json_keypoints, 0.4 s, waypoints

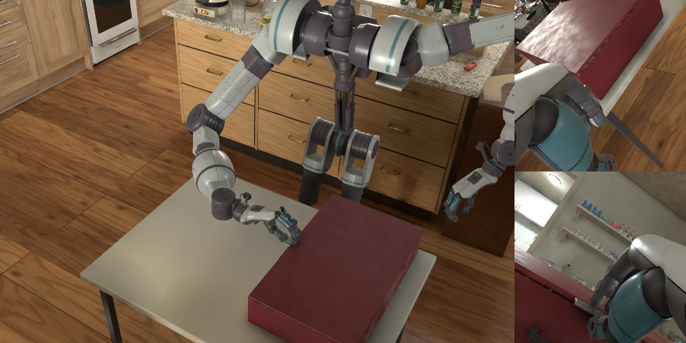R 546 113 117, -1 78 -63, 0 63 78, 14, tips 22 40 153, 30 74 154, 6 76 154. L 124 524 115, 0 0 -100, -87 50 0, 40, tips 21 -28 153, 30 -89 154, 6 -89 154. Base. Camera 1711 692 1360, -68 -42 -60, -53 85 1
{"right": {"points": [547.9, 20.0, 192.1, 546.2, 102.7, 103.5, 546.1, 124.2, 130.2], "thumb": [21.6, 39.8, 153.1], "index": [29.9, 73.5, 153.9], "middle": [5.6, 75.5, 154.1]}, "left": {"points": [123.5, 524.3, 235.0, 97.5, 539.5, 115.0, 149.9, 509.4, 115.0], "thumb": [21.1, -27.8, 153.0], "index": [29.9, -88.7, 154.4], "middle": [5.8, -88.6, 154.4]}, "base": [0.0, 0.0, 0.000]}

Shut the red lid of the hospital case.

{"right": {"points": [547.4, 20.7, 196.2, 545.5, 106.9, 111.9, 545.4, 121.3, 129.7], "thumb": [21.4, 42.6, 153.1], "index": [29.9, 74.5, 153.9], "middle": [5.6, 75.4, 154.3]}, "left": {"points": [123.1, 524.5, 234.7, 97.1, 539.7, 114.7, 149.4, 509.6, 114.7], "thumb": [21.1, -27.1, 153.1], "index": [29.8, -88.8, 154.0], "middle": [5.8, -88.6, 154.5]}, "base": [0.0, -0.2, 0.000]}
